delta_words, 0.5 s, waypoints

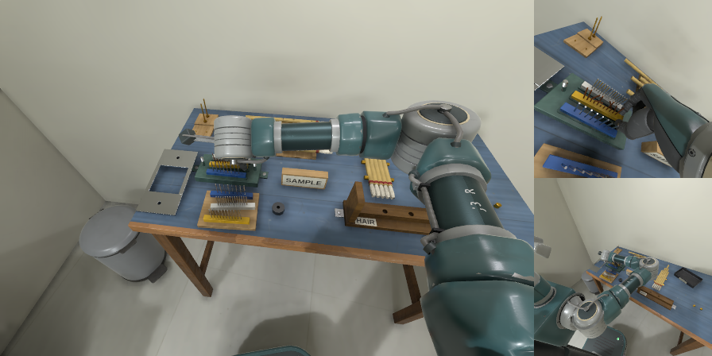R -60 468 442, 0 100 7, 14 -7 99, 1, tips 15 35 124, 16 57 125, 7 45 63, -10 42 56, -22 42 51. Base. Head -8 50. Camera 514, 0 77 64, 100 0 0

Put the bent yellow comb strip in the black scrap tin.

R up 64 close 1t502519493i503482493m500500500r500502499l501499500 B500500500
